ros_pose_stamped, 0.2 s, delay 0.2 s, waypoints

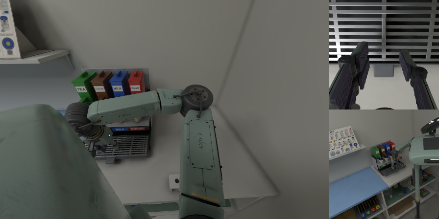R 270 450 86, 16 16 -97, 70 -71 -1, 46. Base. Head 42 38. Camera 220 58 545, 59 53 -62, 67 -74 0
pose: {position: {x: 0.2696, y: 0.4502, z: 0.0859}, orientation: {x: -0.919, y: -0.376, z: -0.106, w: 0.046}}
gripper: {position: 0.0457}
base: {forward: 0.0000, left: 0.0000, turn_left: 0.000}
head: {pan: 0.732, tilt: 0.663}

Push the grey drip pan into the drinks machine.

pose: {position: {x: 0.2331, y: 0.4147, z: 0.0450}, orientation: {x: -0.922, y: -0.382, z: -0.063, w: 0.027}}
gripper: {position: 0.0550}
base: {forward: -0.0003, left: 0.0002, turn_left: 0.000}
